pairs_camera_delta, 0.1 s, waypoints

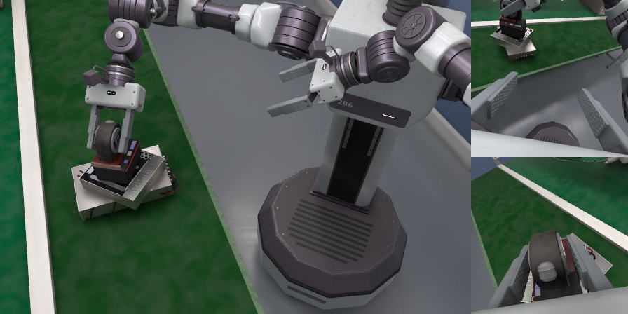R -263 -15 874, -14 99 -8, -99 -13 11, 56. L 95 -136 900, -79 19 58, 27 -73 62, 104. Camera 822, 0 -65 -76

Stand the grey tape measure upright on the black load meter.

R: position x=+0 y=-28 z=-2 rotation rx=+0.0 ry=+0.4 rz=+0.6 | L: position x=+0 y=+0 z=+0 rotation rx=+0.0 ry=-0.5 rz=-0.7
